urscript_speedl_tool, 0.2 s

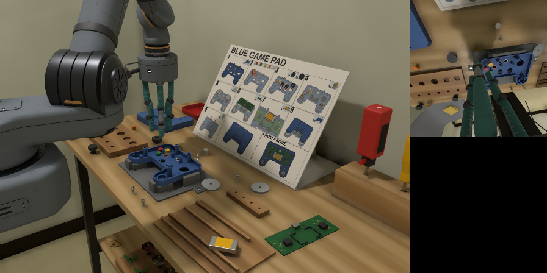R -120 402 966, 0 100 0, 94 0 -33, 36. Base. Camera 486, 0 41 91, 100 0 0

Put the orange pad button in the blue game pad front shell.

speedl(in_tool([0.139, -0.172, -0.010, 0.01, 0.01, 0.13]), a=5)
rq_move(167)
set_base([0.000, 0.000, 0.00])
